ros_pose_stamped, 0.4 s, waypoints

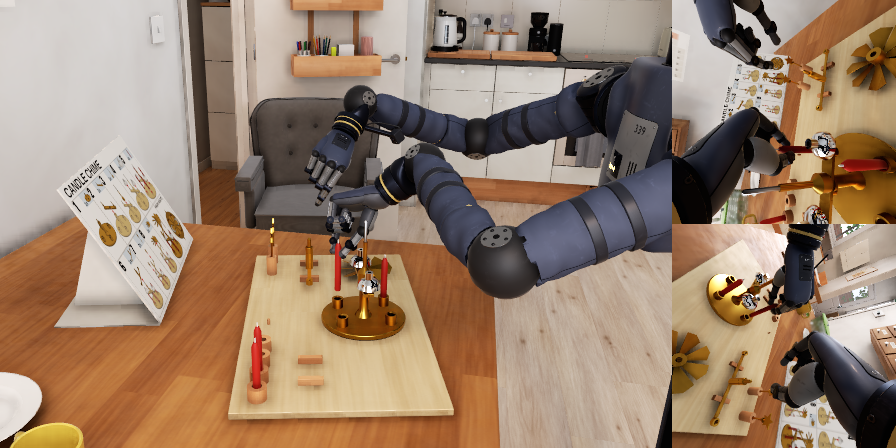R 626 -236 186, 43 3 -90, 8 99 7, 19, tips 15 23 124, 15 70 126, 6 43 74, -10 40 66, -21 39 60. L 587 -69 141, 38 29 -88, -74 66 -10, 0, tips 16 -36 124, 16 -58 126, 7 -45 63, -10 -43 56, -22 -41 51. Base. Camera 582 1019 592, 1 -94 -35, -100 -1 1
right_pose: {position: {x: 0.6264, y: -0.2364, z: 0.1858}, orientation: {x: 0.049, y: 0.974, z: 0.025, w: 0.220}}
right_gripper: {position: 0.0185}
right_thumb: {thumb_x: 0.0150, thumb_y: 0.0233, thumb_z: 0.1241}
right_index: {index_x: 0.0154, index_y: 0.0701, index_z: 0.1257}
right_middle: {middle_x: 0.0063, middle_y: 0.0435, middle_z: 0.0743}
right_ring: {ring_x: -0.0098, ring_y: 0.0400, ring_z: 0.0656}
right_little: {little_x: -0.0214, little_y: 0.0388, little_z: 0.0596}
left_pose: {position: {x: 0.5871, y: -0.0692, z: 0.1408}, orientation: {x: -0.408, y: 0.879, z: 0.053, w: 0.240}}
left_gripper: {position: 0.0002}
left_thumb: {thumb_x: 0.0165, thumb_y: -0.0362, thumb_z: 0.1242}
left_index: {index_x: 0.0164, index_y: -0.0580, index_z: 0.1259}
left_middle: {middle_x: 0.0065, middle_y: -0.0448, middle_z: 0.0625}
left_ring: {ring_x: -0.0102, ring_y: -0.0428, ring_z: 0.0558}
left_little: {little_x: -0.0216, little_y: -0.0413, little_z: 0.0509}
base: {forward: 0.0000, left: 0.0000, turn_left: 0.000}

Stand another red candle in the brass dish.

right_gripper: {position: 0.0191}
right_thumb: {thumb_x: 0.0152, thumb_y: 0.0231, thumb_z: 0.1241}
right_index: {index_x: 0.0154, index_y: 0.0701, index_z: 0.1256}
right_middle: {middle_x: 0.0063, middle_y: 0.0442, middle_z: 0.0743}
right_ring: {ring_x: -0.0099, ring_y: 0.0400, ring_z: 0.0658}
right_little: {little_x: -0.0212, little_y: 0.0388, little_z: 0.0596}
left_pose: {position: {x: 0.5871, y: -0.0698, z: 0.1301}, orientation: {x: -0.407, y: 0.879, z: 0.054, w: 0.240}}
left_gripper: {position: 0.0000}
left_thumb: {thumb_x: 0.0181, thumb_y: -0.0464, thumb_z: 0.1211}
left_index: {index_x: 0.0178, index_y: -0.0476, index_z: 0.1226}
left_middle: {middle_x: 0.0065, middle_y: -0.0449, middle_z: 0.0625}
left_ring: {ring_x: -0.0105, ring_y: -0.0431, ring_z: 0.0556}
left_little: {little_x: -0.0212, little_y: -0.0413, little_z: 0.0509}
